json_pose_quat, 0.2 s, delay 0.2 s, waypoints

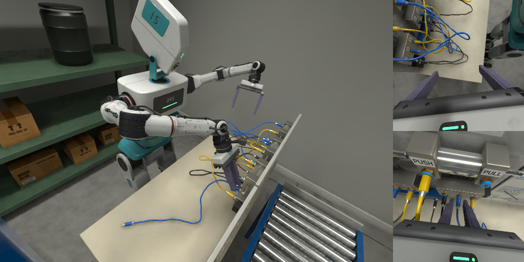R 606 -64 170, 55 1 -84, 1 -100 0, 28. L 381 410 255, 11 -39 -91, -96 -28 0, 128. Base. Camera 703 -580 764, -44 68 -59, 77 62 14
{"right": {"position": [0.606, -0.064, 0.170], "rotation": [0.004, -0.958, -0.005, -0.287], "gripper": 0.028}, "left": {"position": [0.381, 0.410, 0.255], "rotation": [0.124, 0.784, -0.586, 0.166], "gripper": 0.128}, "base": [0.000, 0.000, 0.000]}

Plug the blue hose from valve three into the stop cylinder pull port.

{"right": {"position": [0.600, -0.064, 0.178], "rotation": [0.002, -0.959, -0.005, -0.283]}, "left": {"position": [0.382, 0.409, 0.255], "rotation": [0.125, 0.785, -0.585, 0.164]}}
